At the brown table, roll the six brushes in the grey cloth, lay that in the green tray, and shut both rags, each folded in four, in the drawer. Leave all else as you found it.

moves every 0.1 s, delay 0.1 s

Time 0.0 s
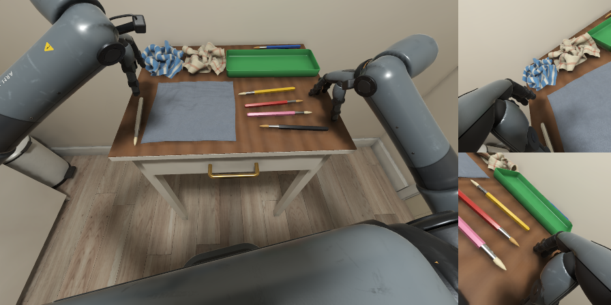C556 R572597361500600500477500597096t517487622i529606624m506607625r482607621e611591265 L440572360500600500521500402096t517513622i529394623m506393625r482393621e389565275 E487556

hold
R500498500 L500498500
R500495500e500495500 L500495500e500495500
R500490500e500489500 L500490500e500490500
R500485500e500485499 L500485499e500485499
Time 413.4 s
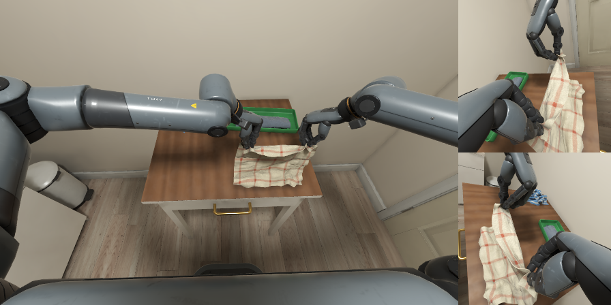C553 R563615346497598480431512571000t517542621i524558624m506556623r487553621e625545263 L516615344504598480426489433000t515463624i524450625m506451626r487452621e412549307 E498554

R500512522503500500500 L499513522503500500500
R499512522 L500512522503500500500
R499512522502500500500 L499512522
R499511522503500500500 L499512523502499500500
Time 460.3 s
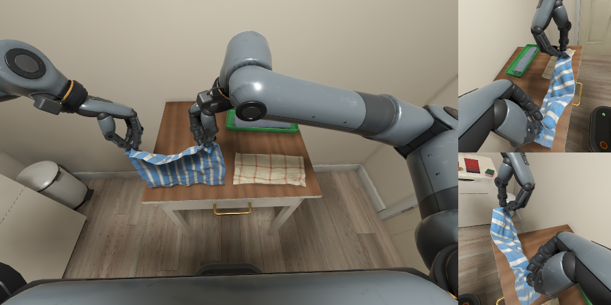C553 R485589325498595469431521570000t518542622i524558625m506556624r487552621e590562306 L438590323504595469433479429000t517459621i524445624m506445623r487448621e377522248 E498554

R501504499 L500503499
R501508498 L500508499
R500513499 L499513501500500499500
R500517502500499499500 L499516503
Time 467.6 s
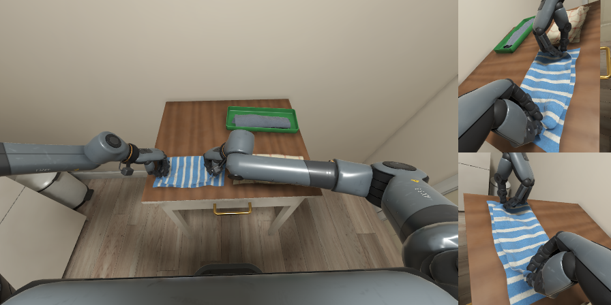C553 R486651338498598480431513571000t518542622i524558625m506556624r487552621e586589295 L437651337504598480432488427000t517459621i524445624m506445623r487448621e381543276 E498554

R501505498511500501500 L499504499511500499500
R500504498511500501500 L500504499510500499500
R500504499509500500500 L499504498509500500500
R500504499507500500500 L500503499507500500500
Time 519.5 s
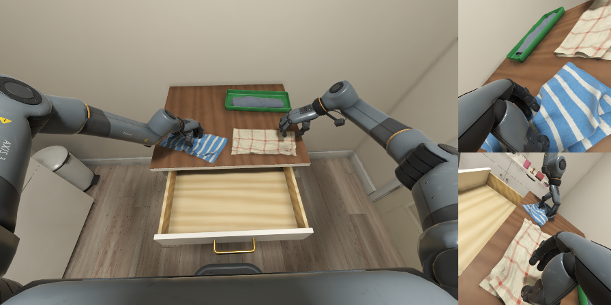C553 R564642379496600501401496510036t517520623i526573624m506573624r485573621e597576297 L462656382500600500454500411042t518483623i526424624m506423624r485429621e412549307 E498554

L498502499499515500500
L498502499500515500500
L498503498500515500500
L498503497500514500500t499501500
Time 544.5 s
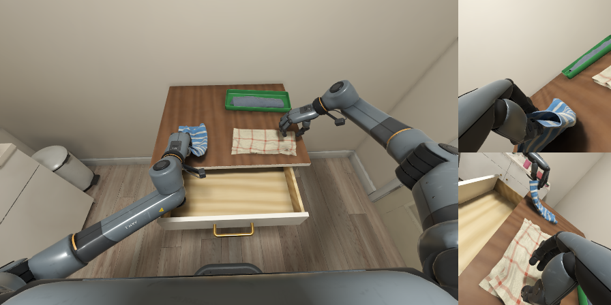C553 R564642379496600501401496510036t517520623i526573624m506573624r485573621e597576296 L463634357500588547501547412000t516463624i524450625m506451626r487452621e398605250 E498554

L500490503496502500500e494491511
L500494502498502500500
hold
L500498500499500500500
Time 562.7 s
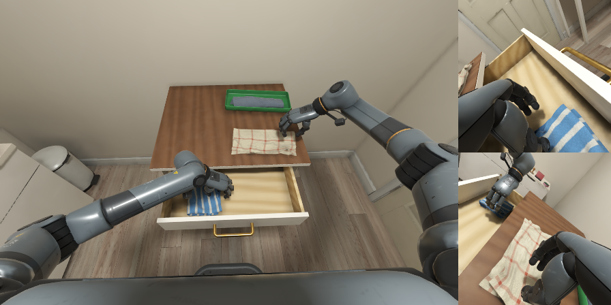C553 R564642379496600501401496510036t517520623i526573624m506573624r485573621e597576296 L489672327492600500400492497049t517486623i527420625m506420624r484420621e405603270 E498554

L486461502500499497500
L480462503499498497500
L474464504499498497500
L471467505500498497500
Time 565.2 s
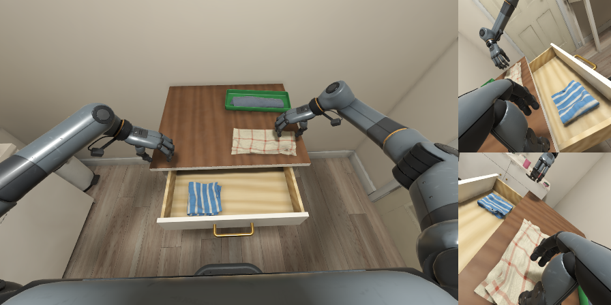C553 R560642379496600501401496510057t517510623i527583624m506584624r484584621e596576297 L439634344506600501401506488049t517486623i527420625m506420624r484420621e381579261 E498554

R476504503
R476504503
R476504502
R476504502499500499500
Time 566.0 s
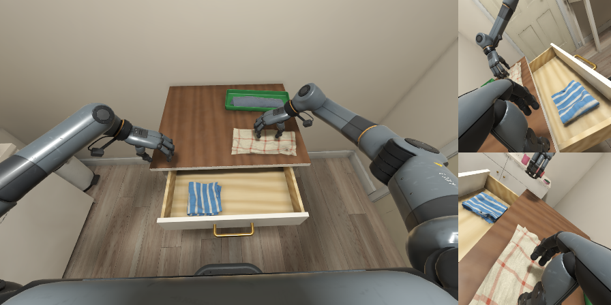C553 R541647381498600500401498511059t517509623i527584624m506585624r484585621e587579302 L439634344506600501401506488049t517486623i527420625m506420624r484420621e381579261 E498554

R496514500
R500511500
R500507500
hold
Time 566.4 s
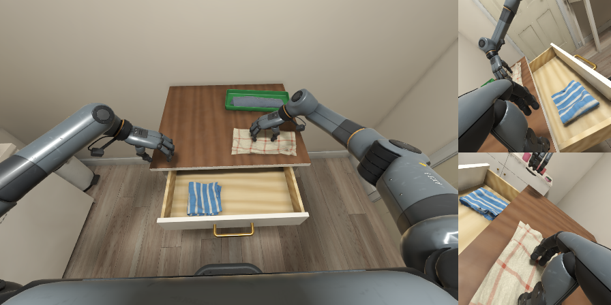C553 R537653382499600500401499511059t517509623i527584624m506585624r484585621e582581303 L439634344506600501401506488049t517486623i527420625m506420624r484420621e381579261 E498554

hold
hold
R501501500
R500502500
R500502499
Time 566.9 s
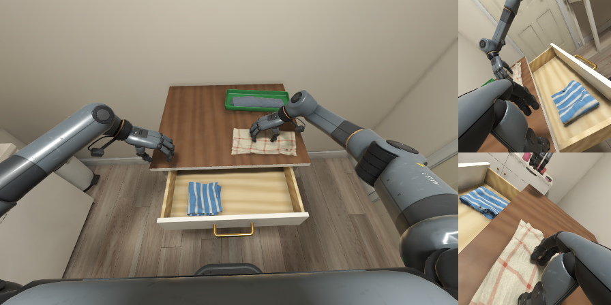C553 R537654382499600500401499511059t517509623i527584624m506585624r484585621e582581303 L439634344506600501401506488049t517486623i527420625m506420624r484420621e381579261 E498554

R500502500
R500502500
R499502500
R500502500
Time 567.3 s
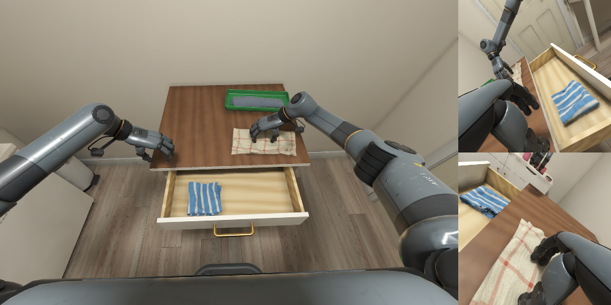C553 R537655382499600500401499511059t517509623i527584624m506585624r484585621e581582303 L439634344506600501401506488049t517486623i527420625m506420624r484420621e381579261 E498554

R500502500
R500503499
hold
hold
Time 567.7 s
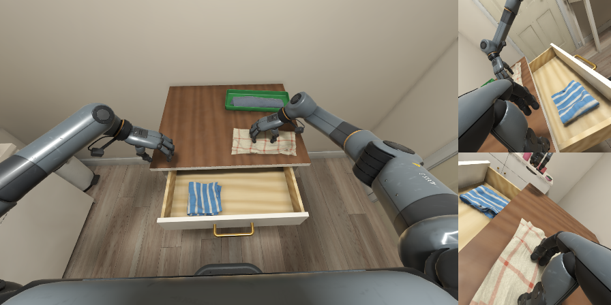C553 R537656382499600500401499511060t516508623i527584624m506585624r484585621e581582303 L439634344506600501401506488049t517486623i527420625m506420624r484420621e381579261 E498554

Rt501501501
hold
Rm500500501
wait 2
R500503500500500500500
R500503500500500499500
R500502500499500499500
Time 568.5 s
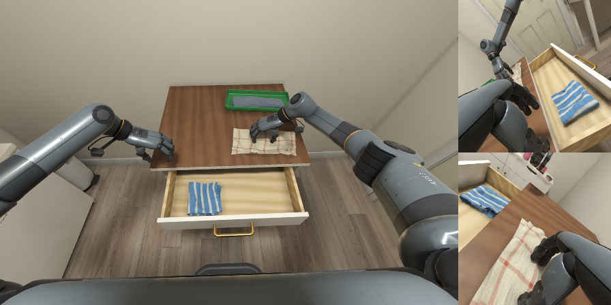C553 R537655382500600500401500511059t517508624i527584624m506585625r484585621e581582303 L439634344506600501401506488049t517486623i527420625m506420624r484420621e381579261 E498554

R500502500499500499500m500501500
hold
hold
Rt500500499
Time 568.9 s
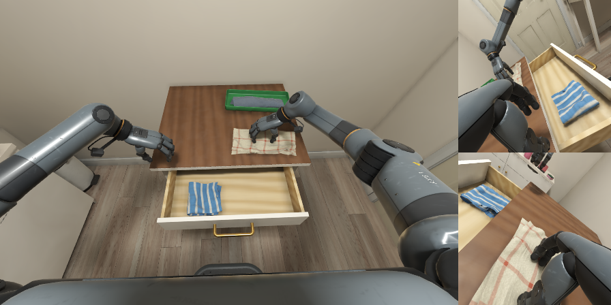C553 R537655382501600500401501511059t517509624i527584624m506585624r484585621e581581304 L439634344506600501401506488049t517486623i527420625m506420624r484420621e381579261 E498554

hold
Ri500501501
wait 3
Ri500501500
R500503500500500500500
R501502500500502500500
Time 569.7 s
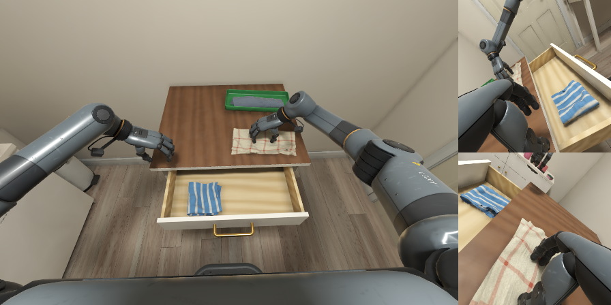C553 R537655382501600500401501511059t517509623i527584625m506585624r484585621e581581304 L439634344506600501401506488049t517486623i527420625m506420624r484420621e381579261 E498554

R501502500500505500500i500502500
R500502501500508500500
R501502502500512500500
R501502503500516499500t500500501
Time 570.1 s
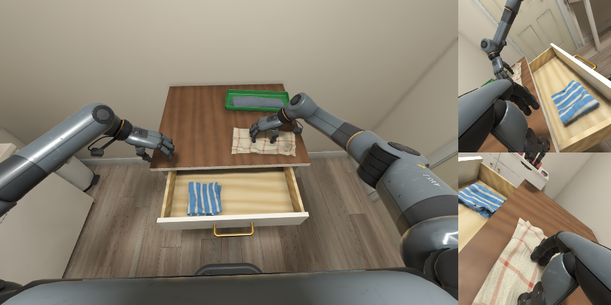C553 R537656382500600500402500520060t517509623i527585625m506586624r484585621e583582302 L439634344506600501401506488049t517486623i527420625m506420624r484420621e381579261 E498554

R501502503499516499500
R501502503500516500500
R501502503500516500500i500500499
R501502503500516500500t500499500i500501500r500499500
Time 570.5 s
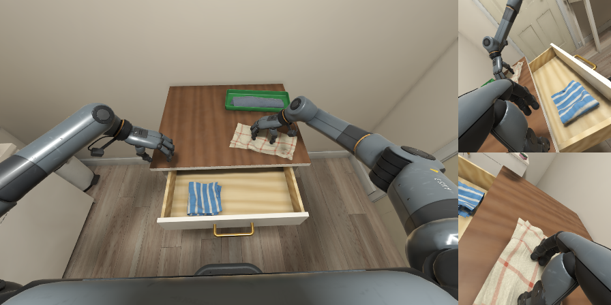C553 R537656384500600500409500542060t517509624i527585625m506586624r484585621e588582300 L439634344506600501401506488049t517486623i527420625m506420624r484420621e381579261 E498554

R501503503500517500500t500503500i500499500m500499500r500495500
R501502502500516500500t500508499i500496500m500497500
R501502502500516500500t501511499i500495500m500497500
R501503502500515500500t501508500i500495500m500496500r500497500
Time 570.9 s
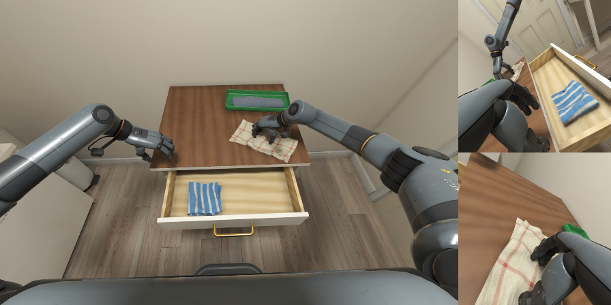C553 R537656385501600500422501563054t516513623i527583625m506584624r484581621e592580298 L439634344506600501401506488049t517486623i527420625m506420624r484420621e381579261 E498554

R501502502500512500500i500496500m500496500r500495500
R501502501500508500500m500496500r500495500
R500502501500504500500t500501500i500498500m500497500r500495500
R500502500m500497500
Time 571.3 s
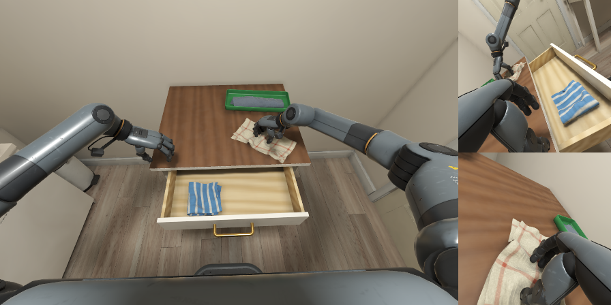C553 R538656385501600500433501574045t517517624i526579625m506580624r485576621e595577298 L439634344506600501401506488049t517486623i527420625m506420624r484420621e381579261 E498554

Ri500499500r500497500
hold
Ri500499500m500499500
Rr500499500
Rt501500500r500501500
Rt501497500i500502500m500503500r499506500
Rt500495500i500504500m500505500r499509500
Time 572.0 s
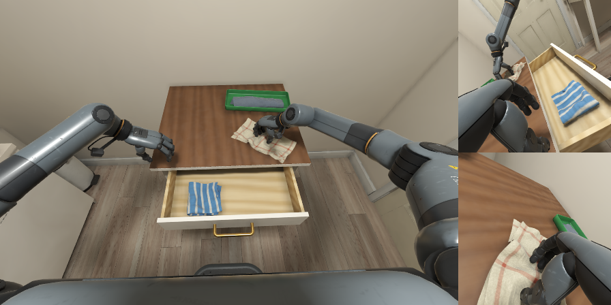C553 R538656385501600500433501574044t516517624i526578625m506577624r485573621e595577298 L439634344506600501401506488049t517486623i527420625m506420624r484420621e381579261 E498554

Rt500495500i500504500r499508500
Rt500495500i500504500m500503500
hold
Rt501497500
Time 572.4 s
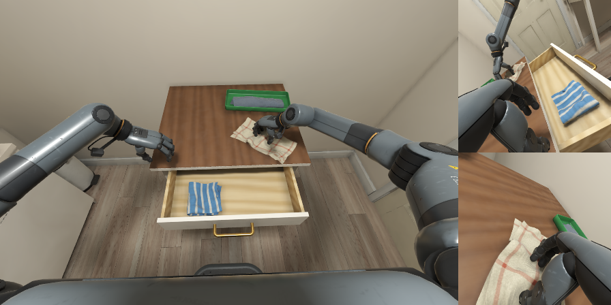C553 R538656385501600500433500574054t516512623i527582625m506582624r484582621e595577298 L439634344506600501401506488049t517486623i527420625m506420624r484420621e381579261 E498554

Rt501496500i500502500m500502500r500501500
Rt501493500i501506500m500506500r500504500
Rt500493500
Ri500505500m500505501
Rt500496500r500502500
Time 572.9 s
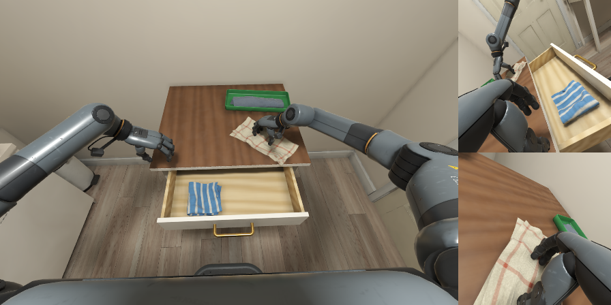C553 R538656385501600500433500574064t517506624i527587625m506587624r484585621e595577298 L439634344506600501401506488049t517486623i527420625m506420624r484420621e381579261 E498554

R501502499499503500500
R501502499499506500500
R501502499499509500500t500507500i500497500m500499500r500496500
R501502499500512500500t500515500i499492500m500495500
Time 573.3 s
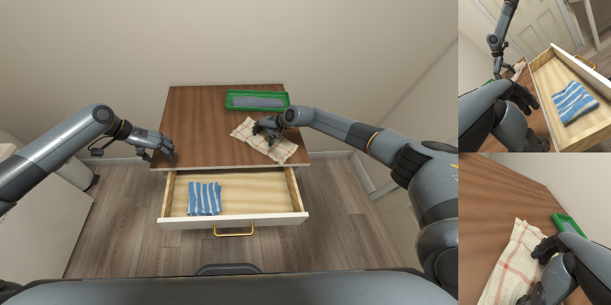C553 R538656385500600499438501578068t517504624i527589625m506588625r484587621e595576298 L439634344506600501401506488049t517486623i527420625m506420624r484420621e381579261 E498554

R501502498500512500500t501523498i499488500m500493499
R501501498499508500500i499490499m500492499r500496500
Rt501510499i499493500m500493500r501493500
R500501500t500501500m500493500r501491500
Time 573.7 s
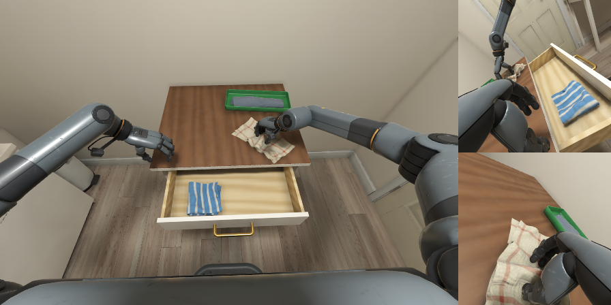C553 R538656384500600499449501586037t518525622i526577624m506580624r484581621e596572299 L439634344506600501401506488049t517486623i527420625m506420624r484420621e381579261 E498554

Ri500497500r501492500
Rt499498501m500496500r501494500
Rt499498501r500496500
Rm500498500r500497500
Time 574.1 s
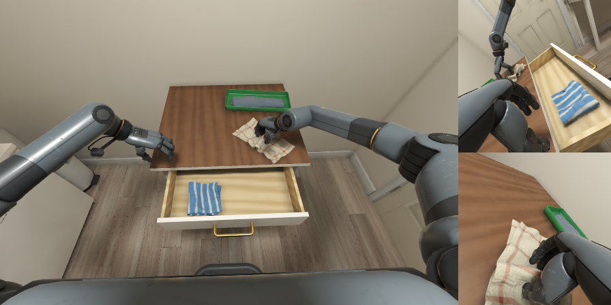C553 R538656384500600499449501586033t517524623i526574624m506574624r485571621e596571299 L439634344506600501401506488049t517486623i527420625m506420624r484420621e381579261 E498554

Ri500499500m500498500r500497500
Rt500498500r500499500
Rt500496500i500501500m500501500r500503500
R501500500t500493500i500503500m500504500r499508500
Rt500489501i501507501m500508501r499512500
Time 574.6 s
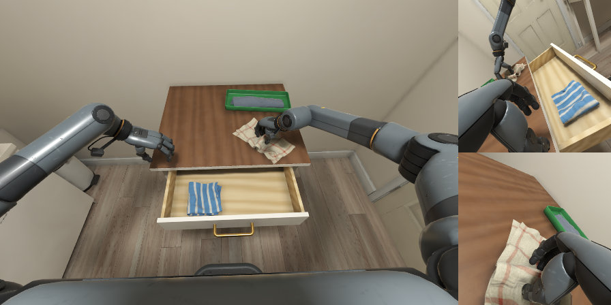C553 R538656384500600499449501586034t517523623i526574624m506573624r485569621e596571299 L439634344506600501401506488049t517486623i527420625m506420624r484420621e381579261 E498554

Rt500490501i501507501m500508501
Rt500492500i501506500
Rt500495500i500504500m500503500
Rt500499500m500502500
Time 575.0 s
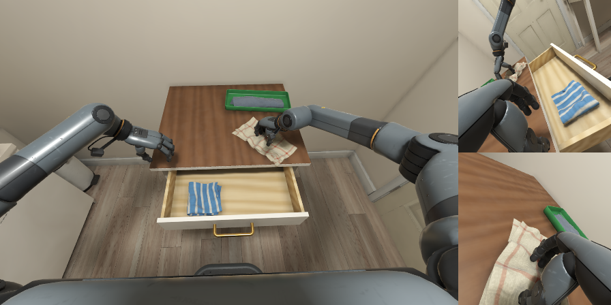C553 R538656384500600499449501586053t517511624i527582625m506581625r484581621e596571299 L439634344506600501401506488049t517486623i527420625m506420624r484420621e381579261 E498554

Rt500499500i500504500m500505500r500503500
hold
Rt500498500i500505499m500505500r500503500
Rm500504500
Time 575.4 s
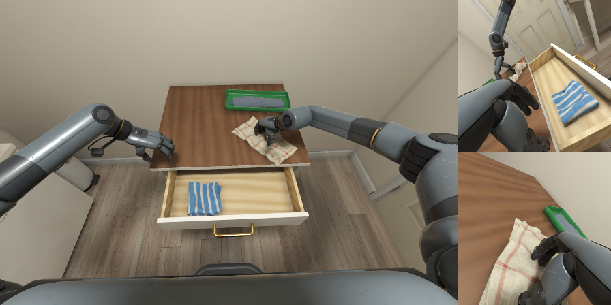C553 R538656384500600499449501586058t517510624i527585625m506585624r484583621e596571299 L439634344506600501401506488049t517486623i527420625m506420624r484420621e381579261 E498554

R499500500i500500499
Ri500498500
R499498500i500497501e501505497
R499494500m500499500e502513492
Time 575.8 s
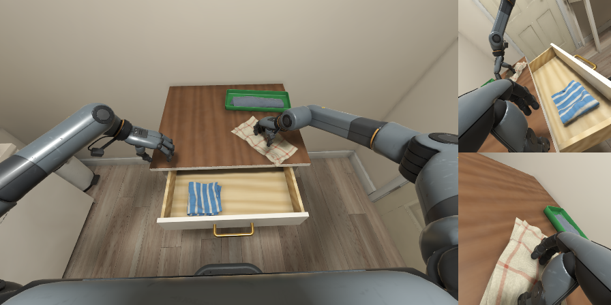C553 R538656384500600499449501586062t517509624i527586624m506588624r484585621e596571299 L439634344506600501401506488049t517486623i527420625m506420624r484420621e381579261 E498554

R501489499t500504500i499494500m500496500r500496500e504517488
R502484499m500495500e505515487
R503483496503498502500t500504500m500495500e509512486
R504487493507495505500t500499500m500500501
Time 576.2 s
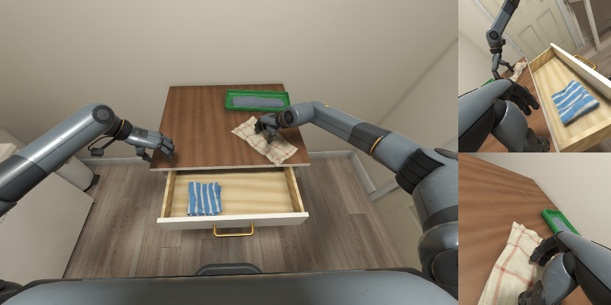C553 R538651384500600499449501586055t517511624i527581624m506585624r484582621e598577295 L439634344506600501401506488049t517486623i527420625m506420624r484420621e381579261 E498554

R506492489509492507500t501512499i499493500m500497500r500499500
R506494487510491508500t500501500i500500501m500498500
R507495487511492508500t500507499i500497500m500496499
R506496487511492508500t499496500i500503500m500499500
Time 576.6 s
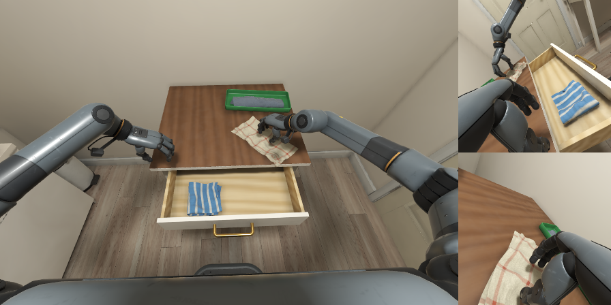C553 R539646380488599513440483578046t517517624i526578625m506581625r484580621e605581286 L439634344506600501401506488049t517486623i527420625m506420624r484420621e381579261 E498554

R506496488510493507500
R505497490508494506500
R504498493506495505500t500498500
R503499496504497504500
